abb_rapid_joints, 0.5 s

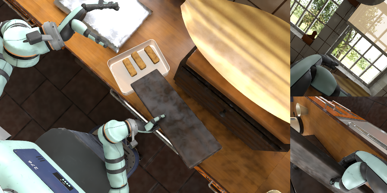R joints 6 2 -44 112 -23 -109 -104, 417 -127 1064, 94 -29 19, 7 -38 -92, 13, tips 11 28 104, 19 52 105, 4 55 105. L joints 55 43 -11 136 65 -100 161, 448 104 1449, 49 -87 -8, -87 -50 5, 81, tips 13 10 103, 18 -89 104, 3 -89 105. Torso joints 404. Camera 306 -141 1999, 13 13 -98, 67 -74 -1
T_ROB_R: MoveAbsJ [5.8,1.8,-43.9,111.9,-23.2,-108.6,-103.5], vmax, fine, tool0;
T_ROB_R: g_MoveTo 13.0;
T_ROB_R: Set_thumb [11.0,28.0,104.0];
T_ROB_R: Set_index [18.7,52.5,104.9];
T_ROB_R: Set_middle [3.6,54.6,105.5];
T_ROB_L: MoveAbsJ [55.2,43.0,-11.1,135.7,65.0,-99.6,161.5], vmax, fine, tool0;
T_ROB_L: g_MoveTo 80.6;
T_ROB_L: Set_thumb [12.7,10.3,103.3];
T_ROB_L: Set_index [17.8,-89.0,104.3];
T_ROB_L: Set_middle [3.4,-89.5,105.3];
Set_torso [403.7];

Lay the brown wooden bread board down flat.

T_ROB_R: MoveAbsJ [-3.8,22.1,-39.8,129.6,-12.3,-88.9,-101.0], vmax, fine, tool0;
T_ROB_R: g_MoveTo 0.0;
T_ROB_R: Set_thumb [14.2,50.8,94.1];
T_ROB_R: Set_index [17.2,36.2,98.2];
T_ROB_R: Set_middle [3.5,43.8,101.8];
T_ROB_L: MoveAbsJ [55.2,43.1,-11.1,135.8,65.0,-99.7,161.6], vmax, fine, tool0;
